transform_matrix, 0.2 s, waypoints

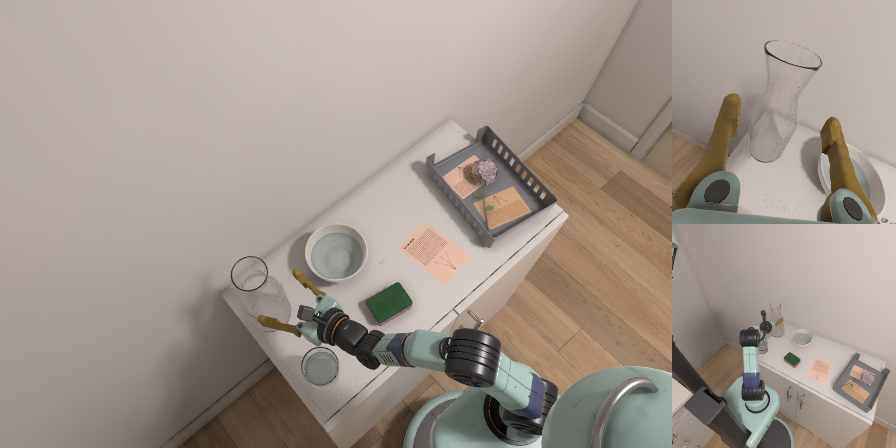R 506 209 1000, 92 27 -27, 28 -96 0, 100. Camera 137 300 1965, 39 -26 -88, -64 -77 -6
matrix: 0.264 0.278 0.924 0.506 0.076 -0.961 0.267 0.209 0.961 0.000 -0.275 1.000; gripper: 0.100

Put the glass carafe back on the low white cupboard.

matrix: 0.342 0.270 0.900 0.480 0.100 -0.963 0.251 0.201 0.934 0.004 -0.356 1.005
